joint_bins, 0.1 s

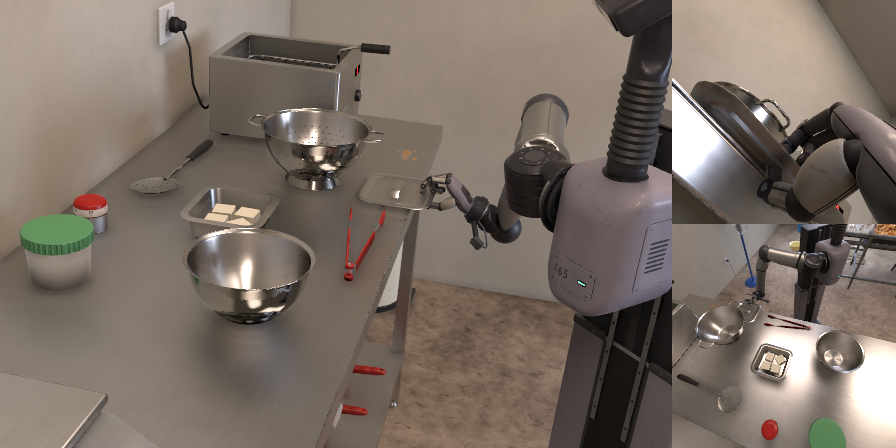R joints 74 138 19 92 -87 107 10, -12 -565 10, 69 -69 -21, 15 -14 98, 0, tips 15 26 91, 16 41 91, 6 36 55, -8 35 52. Torso joints 732. Camera 1123 830 765, -50 -75 -43, -85 53 6

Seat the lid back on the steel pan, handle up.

120 130 133 134 129 128 130 0 128 128 128 128 128 128 128 128 128 128 128 128 128
